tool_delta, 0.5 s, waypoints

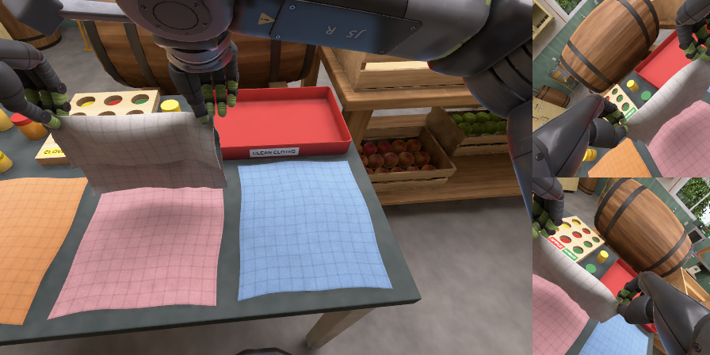R -88 235 302, 0 100 0, -19 0 98, 0, tips 15 47 123, 21 59 126, 4 59 124, -13 55 122, -28 57 110. L -293 234 287, 0 100 0, -7 0 -100, 0, tips 17 -46 122, 21 -60 125, 4 -54 124, -12 -54 122, -27 -56 110. Base. Head -3 42. Camera 444, 1 78 63, 100 -1 0

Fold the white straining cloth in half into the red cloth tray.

R500500500t504526485i499480492m501496498r500500500l500500500 L500500500t503475486i499515494m501506496r500500500l500500500 B500500500
